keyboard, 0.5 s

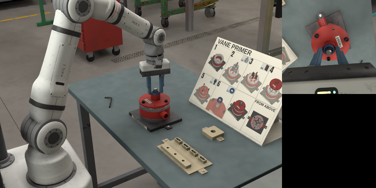R 28 659 1342, -1 100 -1, -97 -1 -22, 37. Camera 1632, -2 45 89, 100 4 0

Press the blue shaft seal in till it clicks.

> r7 x16
